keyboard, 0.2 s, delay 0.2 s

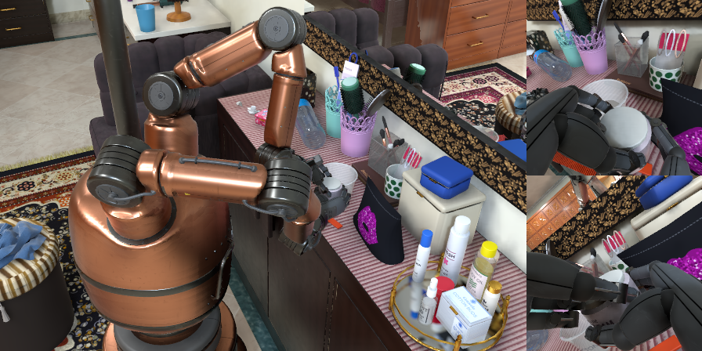R 169 867 1182, -5 8 100, 100 -1 5, 47, tips 12 9 104, 17 69 105, 4 69 105, -11 71 102. L 167 849 1172, 63 76 -13, -19 -1 -98, 35, tips 13 -6 105, 13 -72 106, 5 -37 60, -8 -34 53. Camera 979, -1 57 82, 100 1 0

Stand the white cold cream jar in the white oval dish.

R> z10 thumb 0 -8 0 index 0 7 0 middle 0 7 0 ring 0 6 0 L> f1 x15 thumb 0 5 2 index 0 -5 3 middle 0 0 -2 ring 0 0 -1
